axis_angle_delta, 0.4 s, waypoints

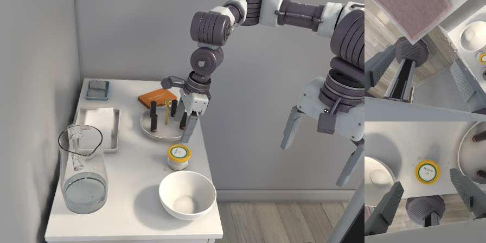R 442 -496 145, 17 -10 -98, -50 -86 0, 88. L 504 -102 363, 0 0 -100, 0 -100 0, 104. Camera 1019 55 771, -58 -55 -60, -74 66 10

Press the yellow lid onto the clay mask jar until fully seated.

right position: 0.0 -0.1 1.6; rotation: 0.38 0.92 -0.13 0.2
left position: 0.0 0.0 0.0
